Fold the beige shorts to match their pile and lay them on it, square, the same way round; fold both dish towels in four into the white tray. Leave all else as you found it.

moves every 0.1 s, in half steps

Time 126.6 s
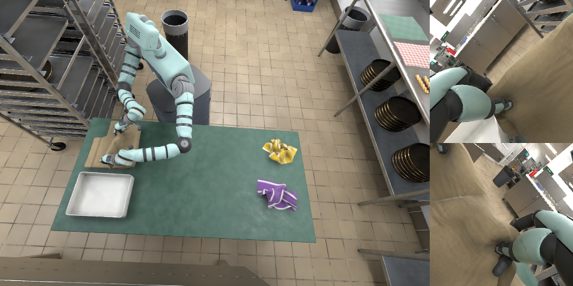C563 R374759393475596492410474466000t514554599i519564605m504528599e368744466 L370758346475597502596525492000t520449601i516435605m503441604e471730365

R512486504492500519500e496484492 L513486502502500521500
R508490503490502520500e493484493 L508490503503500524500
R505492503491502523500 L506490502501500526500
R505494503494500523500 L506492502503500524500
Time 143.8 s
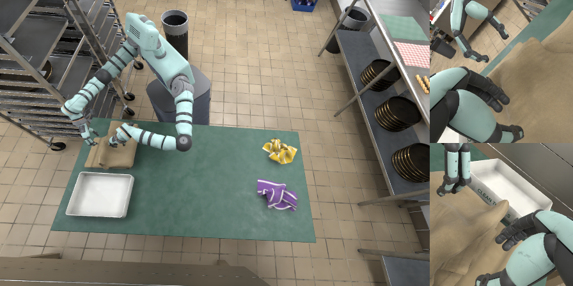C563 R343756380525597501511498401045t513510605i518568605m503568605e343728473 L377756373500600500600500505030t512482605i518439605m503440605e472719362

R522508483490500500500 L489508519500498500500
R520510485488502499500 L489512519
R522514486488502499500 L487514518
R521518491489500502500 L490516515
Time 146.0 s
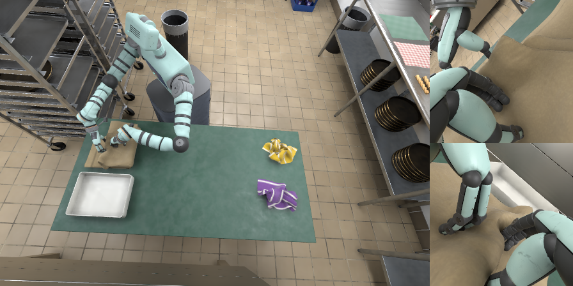C563 R351769375522597489511486402045t512511605i518568605m503568605e348738474 L373768378500600500600500506030t512482605i518439605m504439605e468727364

R500504503
Rt500500499 L500500500m499500501
hold
R500502503i500500499
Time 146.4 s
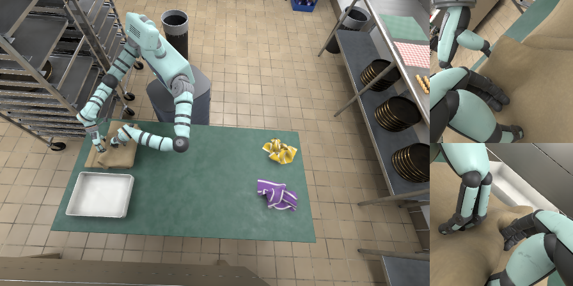C563 R351769375522597489511486402045t513511604i518568606m503568605e348738474 L373769378500600500600500506030t512482605i518440605m503439605e468728364

R495502504
R488502506 L500500503t501500499
R485500507t499499501
R484500508 Li499500500
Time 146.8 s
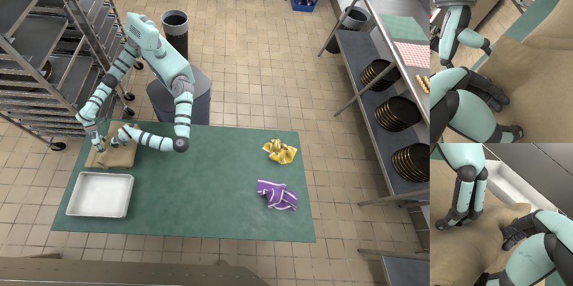C563 R349769375522597489511486402044t515512604i518568605m503568605e348738474 L373769378500600500600500506029t513482604i518440605m503439605e468728364

R484502508t497498501
R484502508 Lt500501500
R483500507t496497500
R484500506 L502500501500500500500
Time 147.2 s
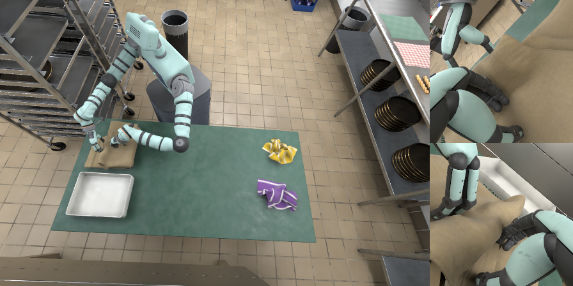C563 R346770376522597489511486402044t514512605i518568605m503568605e347737475 L373769378500600500600500506030t513482604i517440605m503439605e468728364

R485500507
R484500508 Lt500500501i501500501
R484502508t497497500 Lm501499501
R485502507 L499502502i501500500
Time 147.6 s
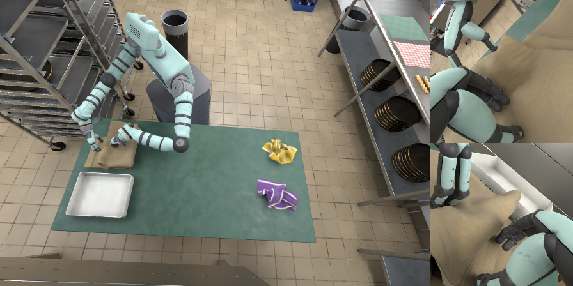C563 R343770377522597489511486402044t513511604i518568605m503568605e346737475 L373769378500600500600500506030t513482605i518440606m503439605e468728364

R484502506 L499502502
R483502507
R483502507 L500500503
R483500507
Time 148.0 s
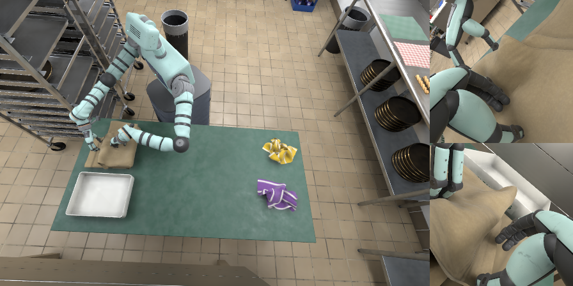C563 R340770377522597489511486402044t513511604i518568605m503568605e346736475 L373769378500600500600500506029t513482605i518440605m504439606e468728364

R484500508t496496500
R484500508 Lm499499500
R484502508 L500498503
R486502510
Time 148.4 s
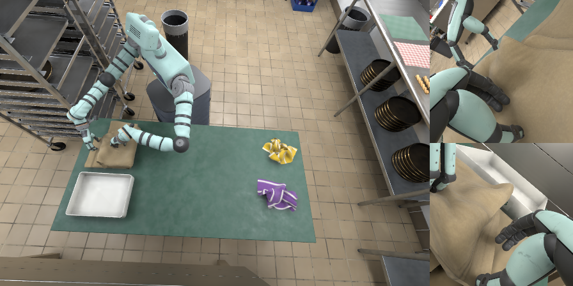C563 R336770378522597489511486402045t514511605i518568605m503568605e345735475 L373769378500600500600500506030t513482605i518440605m503439605e468728364

R490500507
L499500502t500501499
Rt495496500
Li499499500
Rt495496500
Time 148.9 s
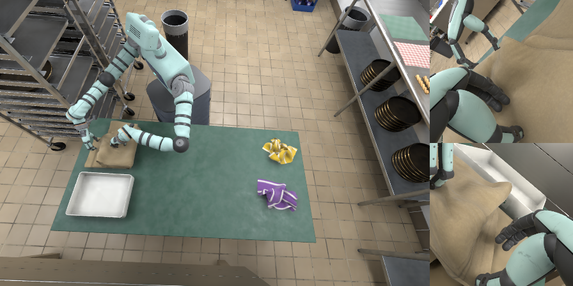C563 R335770378522597489511486402045t513511605i518568605m503568605e345734475 L373769378500600500600500506030t513482604i518440605m503439605e468728364

hold
Rt495496499
R499500504 Li500501500m500501500
R500488507496500502500t494495499 Lt500496500i500503500m500502500
R499472512493502503500 Lt501491499i500506499m500503499
R501462516490502503500t498497500 Lt501490499i500506499m500503499
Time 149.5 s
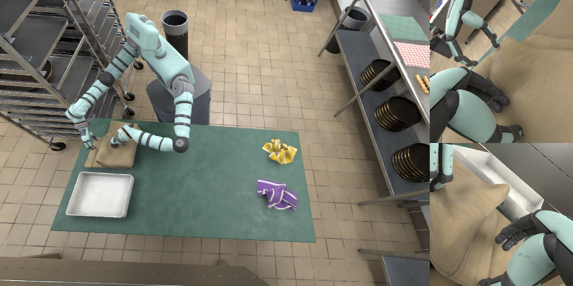C563 R335768379521597487510484402048t508507604i518568605m503568605e343736477 L372769378500600500600500506026t513480604i517441605m503441605e468728364

R505458521490500503500t503502500 Lt500494499
R505464528490500503500t504504500 Lt500499500i500502500m500502500
R505470531488500504500t504504500
R510476541482500504500 Lt499503501
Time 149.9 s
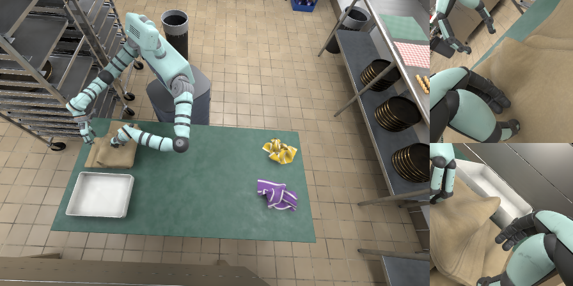C563 R335760384518596479510477403046t511509604i518568605m503568605e339741485 L373769378500600500600500506018t513475603i517444605m503443604e468728364

R512480553482500504500
R514482564482498504500 Li500500501m500501501
R516486568479498505500
R517490566479500505500
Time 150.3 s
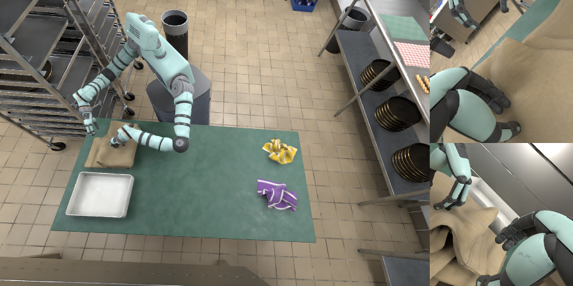C563 R338757396514592465512463408045t512510604i518568605m503568605e336751501 L372769378500600500600500506020t513476604i517444605m503443605e468728364

R516496560480500503500 Li501501500m500502500
R514504556480500503500
R512510553479502502500
R511512547479502502500
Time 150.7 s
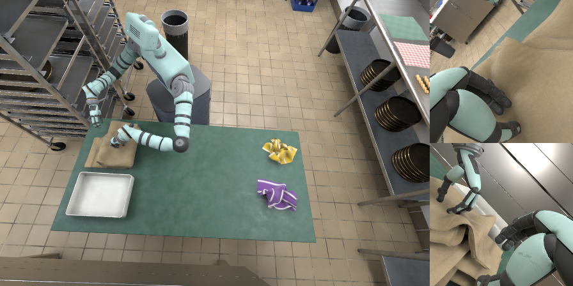C563 R341757408511586450512449415045t512510604i518568605m503568605e339761516 L372769378500600500600500506019t513477604i518445606m503444605e468728364

R510516541482502502500
R507516535484502501500
R506514529487502501500
R504508518493502500500
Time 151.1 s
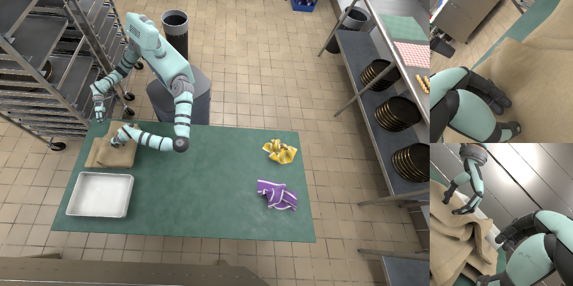C563 R342761416508579440511439422045t512510604i518568605m503568605e345768526 L372769378500600500600500506019t513477604i518445606m503444605e468728364

R504502505497500500500
hold
hold
hold
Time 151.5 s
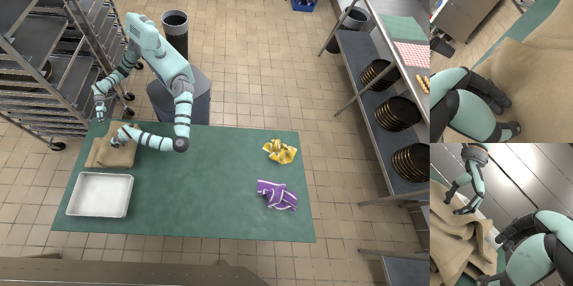C563 R343761416508579439511438422045t512510604i518568605m503568605e346769527 L372769378500600500600500506019t513477604i518445606m503444605e468728364

hold
hold
R501498498
hold
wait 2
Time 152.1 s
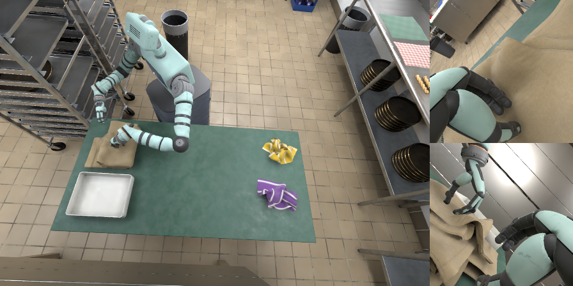C563 R342762416508579439511438422045t512510604i518568605m503568605e346769527 L372769378500600500600500506019t513477604i518445606m503444605e468728364

R502496501e480482508
Re438444525
Re415412530
Re418402522
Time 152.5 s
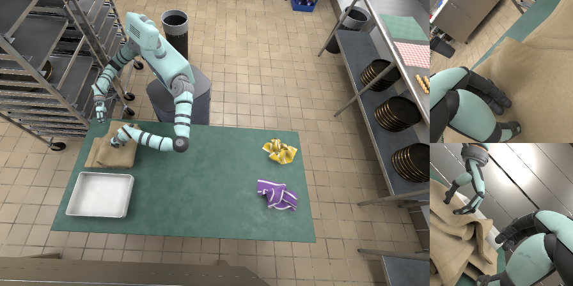C563 R343761416508579439511438422045t512510604i518568605m503568605e335758531 L372769378500600500600500506019t513477604i518445606m503444605e468728364

Re430402512
Re444410502
Re459420495
Re470432491
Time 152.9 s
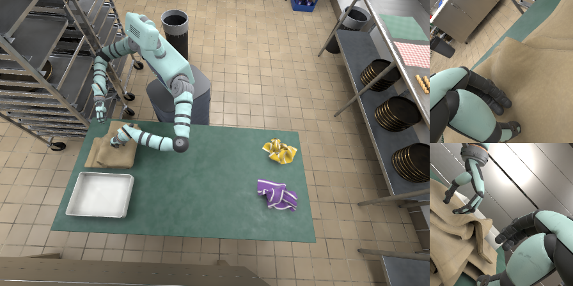C563 R342761416508578439511438422045t512510604i518568605m503568605e323740533 L372769378500600500600500506019t513477604i518445605m503445605e468728364

Re478444489
Re483454490
Re485458490
Re490470490
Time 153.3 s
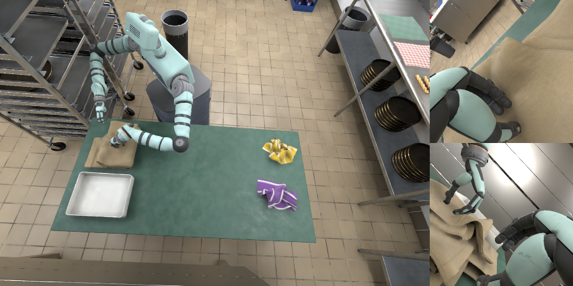C563 R342761416508579439511438422045t512510604i518568605m503568605e319729531 L372769378500600500600500506019t513477604i518445605m503445605e468728364

hold
hold
hold
R504492501503506500500t500497500i500503500m500503500 L502494501
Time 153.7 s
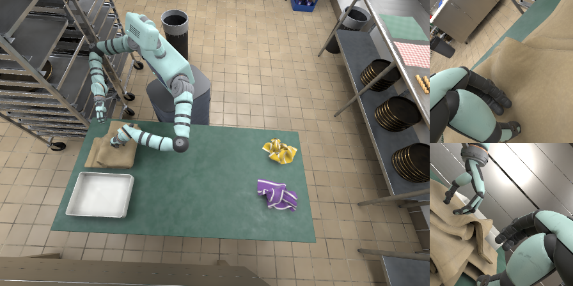C563 R342761416508579439511438422045t512510604i518568605m503568605e319728531 L372769378500600500600500506019t513477604i518445605m503445605e468728364

R506486499507510497500t500491500i500509500m500509500 L503488500t500506501i500494501m500495501
R507484497508512499500t500490500i500510500m500510500 L503482500t500515501i500485501m500486501
R510484497510516500500m500507500 L500478500500502500500t500519501i500481500m500481500
R511482495513518499500e495480477 L498478499t500515500i500484499m500484499
